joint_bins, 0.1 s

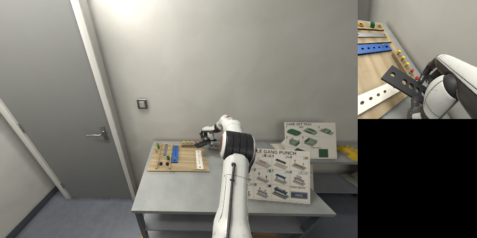R joints 33 42 69 22 56 -81, 739 -308 112, -1 3 -100, 97 23 0, 24, tips 23 35 156, 24 97 156, 9 63 89, -14 60 80, -31 59 73. Torso joints 510. Base. Camera 30 130 756, 85 -24 -46, -27 -96 0

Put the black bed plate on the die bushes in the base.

130 130 123 122 125 145 17 128 128 128 128 128 128 128 128 128 128 128 128 128 128 128 128 128 128 128
